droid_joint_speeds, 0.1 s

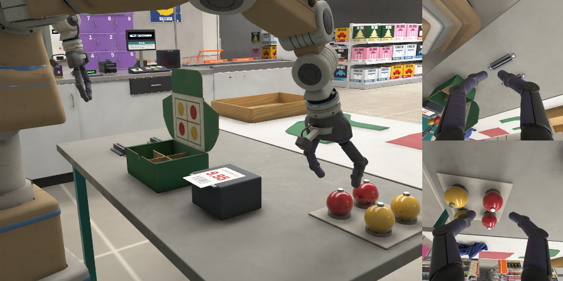R joints 100 63 -122 76 -48 3 19, 478 -537 94, 36 -2 -93, 6 100 0, 62, tips 0 -40 146, 0 39 146. L joints 120 51 -113 128 -71 8 36, 350 280 201, 14 -11 -98, 65 76 0, 18, tips 0 17 146, 0 -17 147. Torso joints 527. Base. Camera -194 -915 358, 65 72 -24, 74 -67 -3

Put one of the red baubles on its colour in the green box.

[-0.37, -0.18, 0.01, -0.29, 0.31, 0.06, -0.01, 0.51, 0.000, 0.000, 0.000, 0.000, 0.000, 0.000, 0.00, 0.00, 0.00, 0.00, 0.00, 0.00, 0.00, 0.86, 0.000, 0.000, 0.000, 0.000, 0.000, 0.000, 0.000, 0.000, 0.000, 0.00]
